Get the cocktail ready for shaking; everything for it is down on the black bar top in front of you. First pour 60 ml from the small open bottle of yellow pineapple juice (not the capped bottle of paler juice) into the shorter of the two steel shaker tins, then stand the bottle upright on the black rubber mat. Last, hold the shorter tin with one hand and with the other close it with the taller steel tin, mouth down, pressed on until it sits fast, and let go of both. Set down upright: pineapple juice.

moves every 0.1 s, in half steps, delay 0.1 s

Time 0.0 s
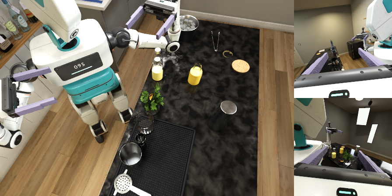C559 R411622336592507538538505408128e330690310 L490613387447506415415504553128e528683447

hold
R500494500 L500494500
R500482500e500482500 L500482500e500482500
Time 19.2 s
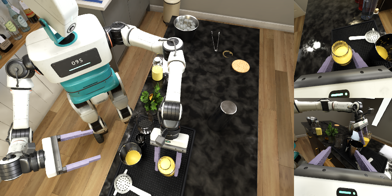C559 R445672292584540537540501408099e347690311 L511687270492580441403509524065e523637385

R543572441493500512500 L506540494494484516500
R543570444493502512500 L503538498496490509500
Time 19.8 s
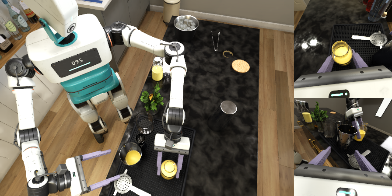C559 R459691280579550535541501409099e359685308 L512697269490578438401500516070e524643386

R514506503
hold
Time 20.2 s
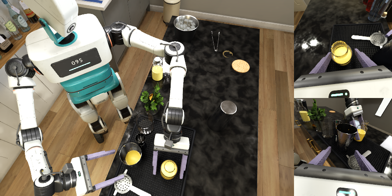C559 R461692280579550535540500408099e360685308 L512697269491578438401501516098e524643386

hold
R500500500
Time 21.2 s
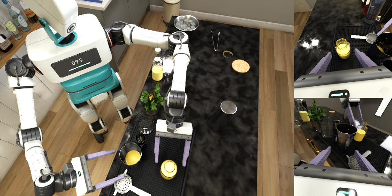C559 R462692281579550535540500408099e361685308 L516680282492577437401501513098e530636399

R541512516 L553422549498488501500
R552514522 L557426549498486501504
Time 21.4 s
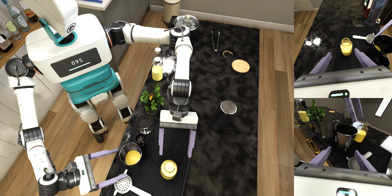C559 R466694282579550535540500408099e363686309 L522672287495577436400501508101e532634404

R558514524e541506512 L563434554500486500500e510476548
R556514524 L569446560500486500500e509484556
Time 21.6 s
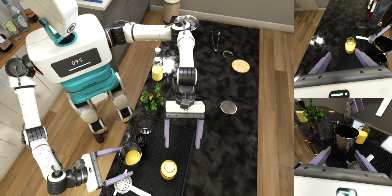C559 R473695285579550535540500408099e368686310 L529664293499577436400501503102e533631410

R545512519 L574462564498486501500e511494557
R532508513500500500460 L578474566498486501500
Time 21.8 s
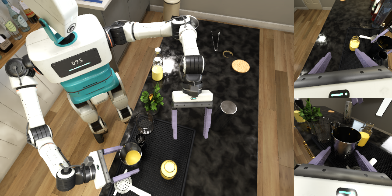C559 R478696287579550535540500408099e371686311 L537659301502576435400500497102e534630416

R519506507500500500460 L580482570499486498500
R508504502500500500460 L580484570499486498500
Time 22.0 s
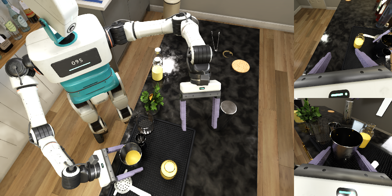C559 R481697288579550535540500408099e373686312 L546657308505576435400500492102e535632423

L580486570500486500500
R500500500500500500473 L580488570500486500500
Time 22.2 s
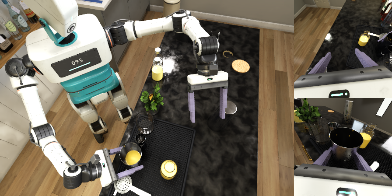C559 R481697288579550535540500408074e373686312 L555656316509575435401500487102e536633429

L580488570498486501500
L577486569498486501500
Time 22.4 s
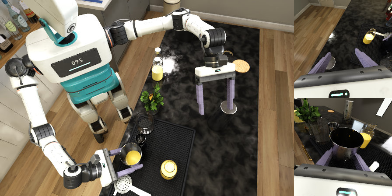C559 R481697288579550535540500408074e373686312 L564654324512575435402500482102e536634434

L568488558500488500500
L556494543499490498500
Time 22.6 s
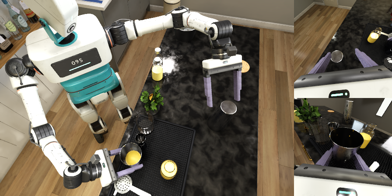C559 R481697288579550535540500408074e373686312 L572653331515575435403499477102e535635437

L535508518
L515520498
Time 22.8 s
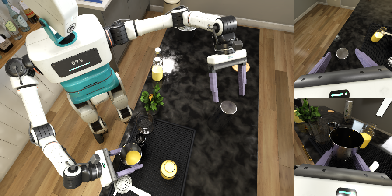C559 R481697288579550535540500408074e373686312 L576653333517574435403500475102e535636439

L502518492
hold
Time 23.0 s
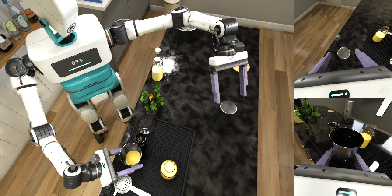C559 R481697288579550535540500408074e373686312 L576655332517574435403500475102e535636438

hold
hold
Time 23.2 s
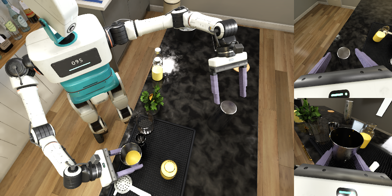C559 R481697288579550535540500408074e373686312 L576656333517574435403500475102e535636438

L501514494
L502528489
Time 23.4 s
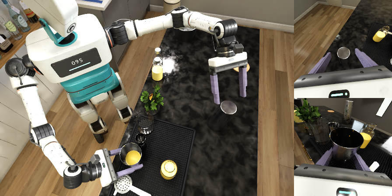C559 R481697288579550535540500408074e373686312 L576657332517574435403500475102e535637438

L505546482
L507558477500498500500e501504494
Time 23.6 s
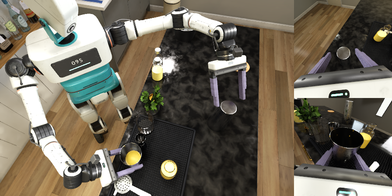C559 R481697288579550535540500408074e373686312 L577661330517574435403500475102e536638438

L505562475
L504558476
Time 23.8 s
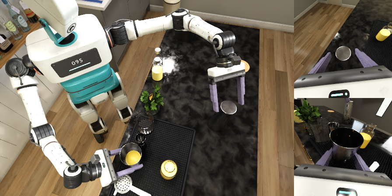C559 R481697288579550535540500408074e373686312 L577668327517574435403500474102e536638437

L504550481
L505534485500500500460
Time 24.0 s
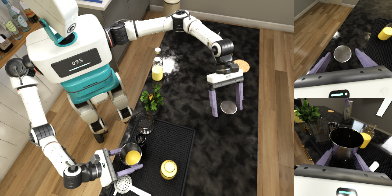C559 R481697288579550535540500408074e373686312 L578674325517574436404500474102e536639436

L502518492500500500460
L501510497500500500460
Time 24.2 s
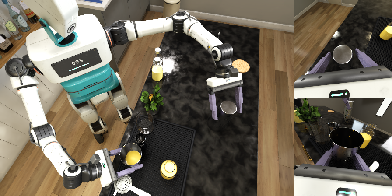C559 R481697288579550535540500408074e373686312 L578677324517574436403500474102e536640435

hold
L500500500500500500470
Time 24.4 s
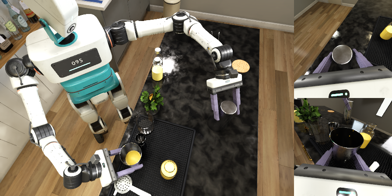C559 R481697288579550535540500408074e373686312 L578677324517574435403500474071e536640435

hold
hold
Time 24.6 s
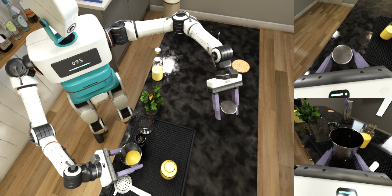C559 R481697288579550535540500408074e373686312 L578677324517574436404500474071e536640435

hold
hold
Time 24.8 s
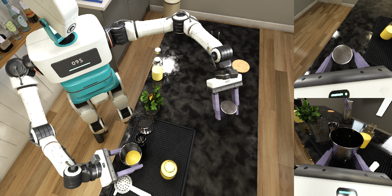C559 R481697288579550535540500408074e373686312 L578677324517574436403500474071e536640435

hold
L497478499
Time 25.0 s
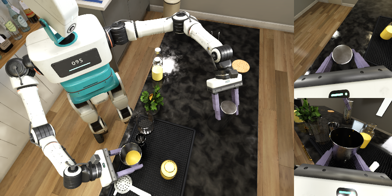C559 R481697288579550535540500408074e373686312 L578677324517574436403500474071e536640435

L491452496500502500500
L474428488500508500500
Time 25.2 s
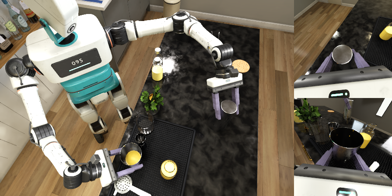C559 R481697288579550535540500408074e373686312 L577672324517574435403500474071e536639434

L455416481500516500500
L444412476500518500500
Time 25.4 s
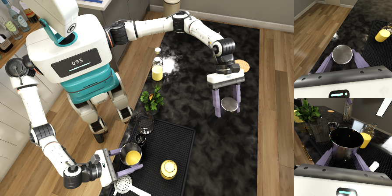C559 R481697288579550535540500408074e373686312 L573663322513575435402500480071e536636432

L441414474500518500500
L438418473500520500500
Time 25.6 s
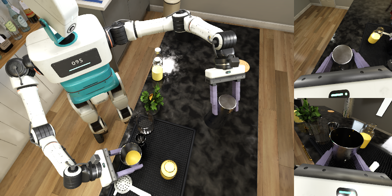C559 R481697288579550535540500408074e373686312 L566654319509575434401500487071e536633428

L432424472500522500500e491464468
L426432469500520500500e489466469
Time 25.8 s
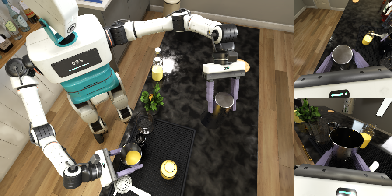C559 R481697288579550535540500408074e373686312 L559645316503575434400500495071e535629424

L419440466500520500500e488468463
L412454463498522501500e489474464
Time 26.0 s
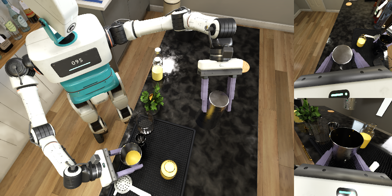C559 R481697288579550535540500408074e373686312 L549638312498575434400500503071e533625420

L409466461498522501500
L404478462500520500500
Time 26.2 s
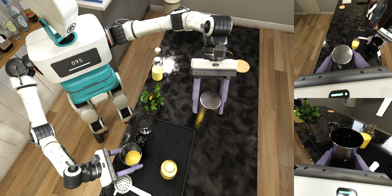C559 R481697288579550535540500408074e373686312 L539635308492575434401500511071e532623416

L401488461500520500500
L403496460500520500500
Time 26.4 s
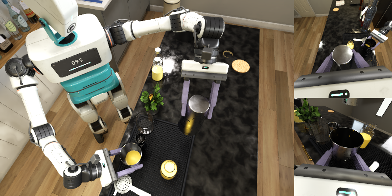C559 R481697288579550535540500408074e373686312 L528633304487575435402500519071e531622412

L403500460498520501500
L401500461498520501500
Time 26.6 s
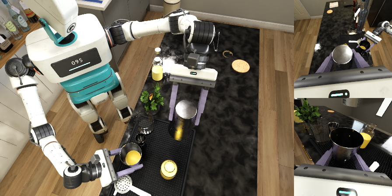C559 R481697288579550535540500408074e373686312 L517633299482575436404500527071e529621407

L403502463500520500500e481488460
L401506461500520500500e478488457
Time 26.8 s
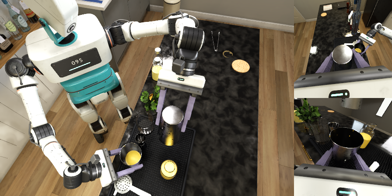C559 R481697288579550535540500408074e373686312 L506634295477575438406500534071e527620403

L401508461500520500500
L404510462500518500500
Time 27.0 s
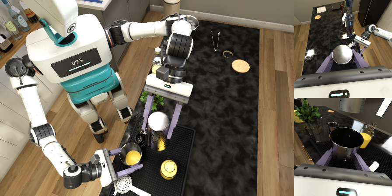C559 R481697288579550535540500408074e373686312 L495635290473575440409500541071e525619397

L405510463498518501500
L417510467498518501500
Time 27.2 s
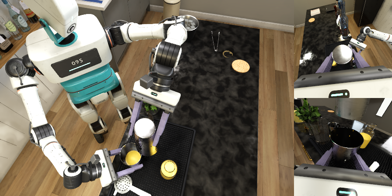C559 R481697288579550535540500408074e373686312 L485636286468575442412500547071e522619392

L432510472500514500500
L449508480500510500500
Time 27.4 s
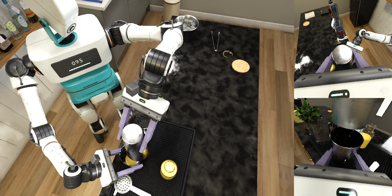C559 R481697288579550535540500408074e373686312 L477638283465575444415500552071e519619387

L466504488498506501500
L485502495
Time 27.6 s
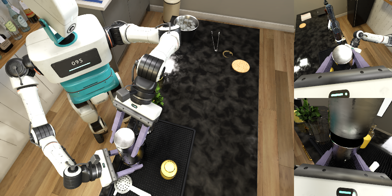C559 R481697288579550535540500408074e373686312 L473638282463575444416500554071e517619385

L496500498500502500500
hold
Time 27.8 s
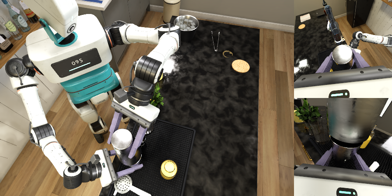C559 R481697288579550535540500408074e373686312 L472638281463574444416500555071e517619384

hold
L502504503
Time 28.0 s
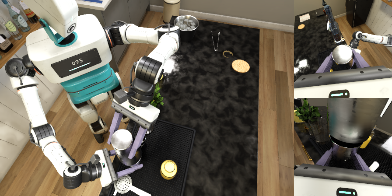C559 R481697288579550535540500408074e373686312 L472638281463575445417499555071e517619384

L504510502
L504514502
